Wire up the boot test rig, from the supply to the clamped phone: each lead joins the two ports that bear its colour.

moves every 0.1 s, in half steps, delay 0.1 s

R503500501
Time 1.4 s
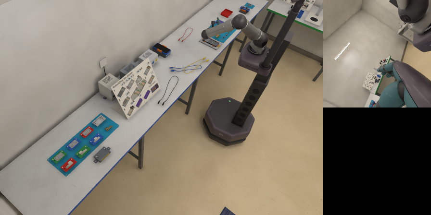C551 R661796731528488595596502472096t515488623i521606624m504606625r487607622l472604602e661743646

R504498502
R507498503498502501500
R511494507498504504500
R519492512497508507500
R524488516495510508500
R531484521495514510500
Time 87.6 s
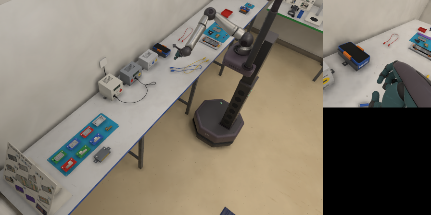C551 R566866687461591510525500597010t518530606i518564608m506543574r490540566l478539559e624770711

B500478500
B500488500
hold
hold
hold
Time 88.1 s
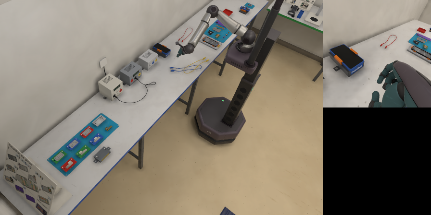C551 R569866691461591510525500597010t518530606i518564608m506543574r490540566l478539559e628770716

hold
hold
R509500523500492500500
R514504546501482502500
R522506575501472502500
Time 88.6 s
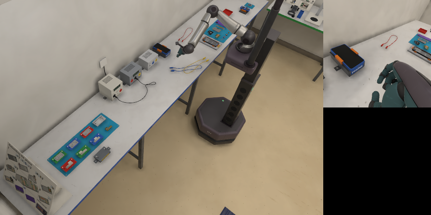C551 R569866695460591509521500598010t518530606i518564608m506543574r490540566l478539559e630769719

R528508596499466503500
R531506610499460503500
R533508616499458503500e592468582
R534506617499456503500e600472580
R533506620499456503500e606476574
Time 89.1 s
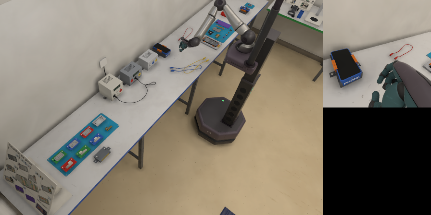C551 R575869718458591496490500600010t518530606i518564608m506543574r490540566l478539559e648761736

R533508620499454503500e608480566
R533508620499454503500e608486558
R533510620499454503500e604496552
R531510621499456503500e599508548
R530514620499456503500
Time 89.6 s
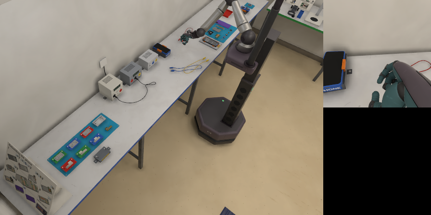C551 R582871745461590480456500590010t518530606i518564608m506543574r490540566l478539559e672759749

R530514620499456503500
R530518620498456504500
R529522618498456504500
R528528616498454504500
R526532613498454501500
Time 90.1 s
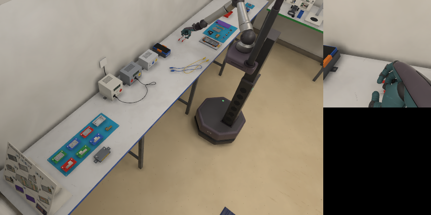C551 R589876772469589467427500569010t518530606i518564608m506543574r490540566l478539559e688769758

R523538603498458501500
R519542589498462501500
R514546566499470503500
R509542546499476503500
R504528521
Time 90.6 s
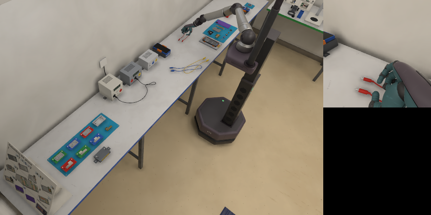C551 R593886791478588458411500546010t518530606i518564608m506543574r490540566l478539559e689790761

R501510506500494500500
R500500500
hold
hold
R496506486
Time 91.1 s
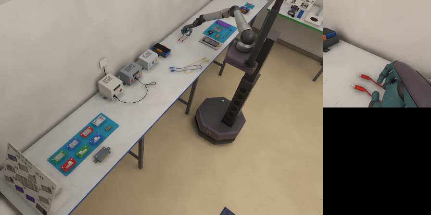C551 R593887792480588457410500543010t518530606i518564608m506543574r490540566l478539559e688792761

R492516475
R488526465500498500500
R485532464
R486534466
R489534470
